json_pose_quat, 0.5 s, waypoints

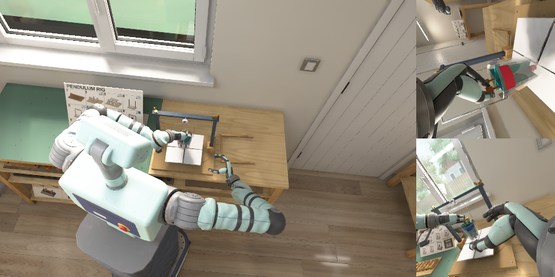R 380 -201 242, -1 97 -26, 99 4 10, 60, tips 13 3 105, 20 76 105, 5 75 105. L 491 23 206, 75 27 -61, -35 94 -1, 2, tips 12 -29 105, 13 -51 106, 6 -37 59. Base. Camera -264 -364 1486, 51 16 -84, 41 -91 7
{"right": {"position": [0.380, -0.201, 0.242], "rotation": [0.410, -0.528, -0.591, -0.451], "gripper": 0.060, "thumb": [0.013, 0.003, 0.105], "index": [0.020, 0.076, 0.105], "middle": [0.005, 0.075, 0.105]}, "left": {"position": [0.491, 0.023, 0.206], "rotation": [0.436, -0.162, 0.882, 0.074], "gripper": 0.002, "thumb": [0.012, -0.029, 0.105], "index": [0.013, -0.051, 0.106], "middle": [0.006, -0.037, 0.059]}, "base": [0.000, 0.000, 0.000]}

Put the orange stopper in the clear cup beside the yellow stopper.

{"right": {"middle": [0.006, 0.075, 0.105]}, "left": {"gripper": 0.007, "thumb": [0.012, -0.025, 0.105], "index": [0.013, -0.054, 0.106], "middle": [0.005, -0.037, 0.060]}}
